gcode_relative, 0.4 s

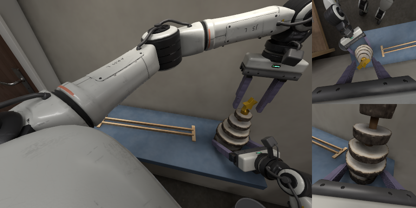R 584 118 21, 44 73 -53, 86 -52 0, 109. L 583 118 221, 0 0 -100, -55 84 0, 62. Base. Head 49 40. Camera 126 64 516, 51 58 -64, 75 -66 0

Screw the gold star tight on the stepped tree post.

T1 G91 G1 X0.0 Y0.0 Z0.0 A0.0 B0.0 C0.0 S99.3
T2 G91 G1 X0.1 Y0.3 Z0.0 A0.1 B0.0 C45.8 S61.6
